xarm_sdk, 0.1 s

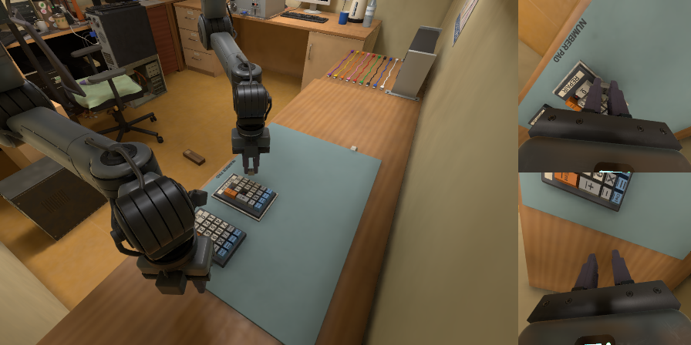R 348 -270 100, 0 0 -100, 87 49 0, 28. L 259 64 61, 0 0 -100, 82 57 0, 16. Base. Camera 526 -348 537, -35 61 -71, 85 52 2
right.set_servo_cartesian([347.8, -269.8, 99.8, 179.9, -0.3, 119.6])
right.set_gripper_position(255)
left.set_servo_cartesian([258.6, 64.1, 60.9, 180.0, -0.1, 125.0])
left.set_gripper_position(147)
base.move(0.0, 0.0, 0.0)

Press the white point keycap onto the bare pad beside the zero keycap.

right.set_servo_cartesian([347.9, -270.4, 99.9, 179.9, -0.2, 119.6])
left.set_servo_cartesian([249.6, 27.1, 66.9, 180.0, -0.1, 105.5])
left.set_gripper_position(90)
base.move(0.0, 0.2, 0.0)
